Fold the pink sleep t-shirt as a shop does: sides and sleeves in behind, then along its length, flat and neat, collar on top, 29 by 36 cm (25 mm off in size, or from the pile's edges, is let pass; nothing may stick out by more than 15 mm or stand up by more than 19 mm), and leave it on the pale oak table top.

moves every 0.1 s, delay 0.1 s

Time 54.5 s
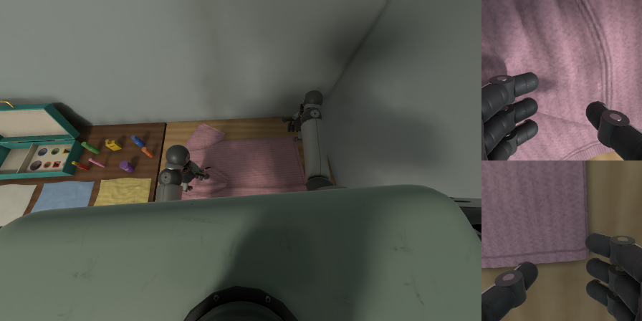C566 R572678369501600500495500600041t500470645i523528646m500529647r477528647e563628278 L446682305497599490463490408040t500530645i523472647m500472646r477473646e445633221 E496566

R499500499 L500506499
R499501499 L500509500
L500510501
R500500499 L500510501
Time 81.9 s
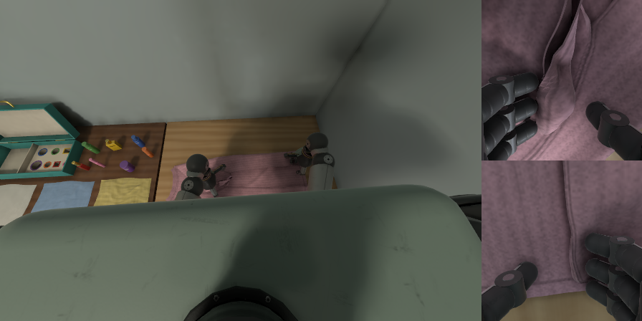C566 R573690328500600500494500600040t500470645i523528646m500528646r477528647e552635241 L467689299506599490550488414041t500530645i523472647m500471647r477472647e441633216 E496566

R500500493 L505500490m500501500
R500500493 L505500490
R500500493 L505500490
R500499494 L505500491
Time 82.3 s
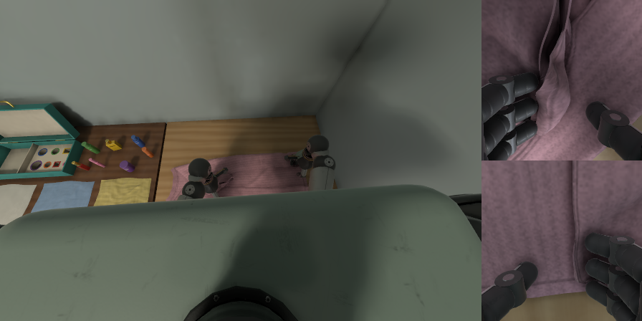C566 R573690325500600500494500600040t500470645i523528646m500528646r477528647e552635239 L469690295506599490550488414041t500530645i523472647m500472647r477472647e440632214 E496566

R500500494 L505500491
R500500493 L505500491
R500500493 L505500491
L502500494
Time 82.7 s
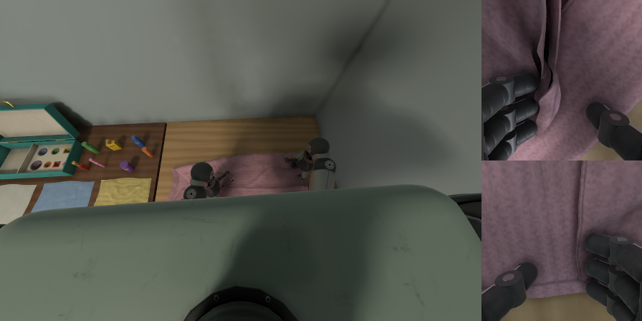C566 R573691322500600500494500600040t500470645i523528646m500528646r477528647e551634236 L472690291506599490550488414040t500530645i523472647m500472647r477472647e438631211 E496566

hold
L500500499
hold
hold
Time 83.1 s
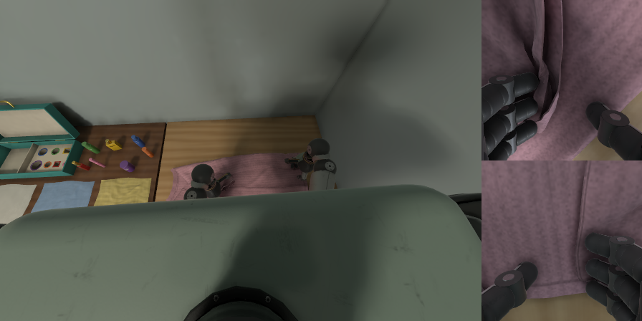C566 R573691322500600500494500600040t500470645i523528646m500528646r477528647e551634236 L472690290506599490550488414040t500530645i523472647m500472647r477472647e438631211 E496566

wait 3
L499500500t500497500i500504500m500504500r500503500
L499499501t500496500i500505500m500505500r500505500
L499499501t500496500i500505500m500505500
L499499501501500500500t500496500i500505500m500505500r500505500
